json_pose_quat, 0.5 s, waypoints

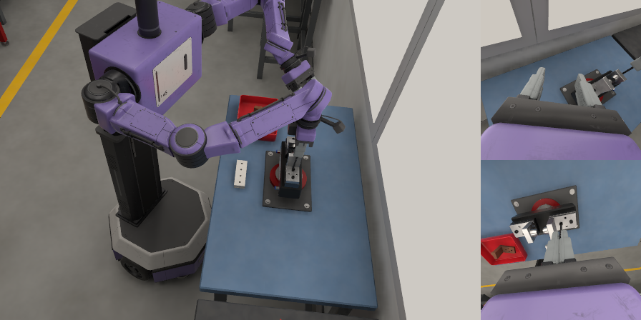R 576 -17 1070, 0 0 -100, 40 -92 0, 4. L 532 204 1085, 80 -18 -58, -21 -98 0, 60. Base. Camera 761 -841 1980, -26 59 -76, 87 48 7
{"right": {"position": [0.576, -0.017, 1.070], "rotation": [0.000, 0.979, 0.203, -0.002], "gripper": 0.004}, "left": {"position": [0.532, 0.204, 1.085], "rotation": [0.051, 0.883, -0.095, 0.457], "gripper": 0.060}, "base": [0.000, 0.000, 0.000]}

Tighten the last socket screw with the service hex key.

{"right": {"position": [0.575, -0.015, 1.064], "rotation": [0.001, 0.909, 0.418, -0.001], "gripper": 0.000}}
